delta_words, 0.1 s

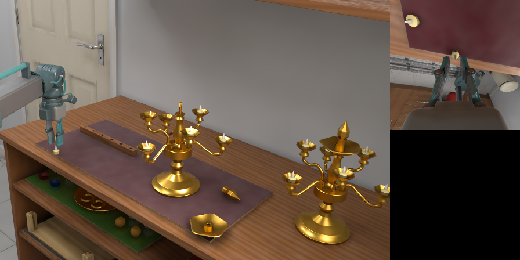R -428 662 1326, 0 100 1, 91 0 -42, 22. Base. Camera 721, 3 41 91, 100 -7 0

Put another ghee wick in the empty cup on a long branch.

R down 20
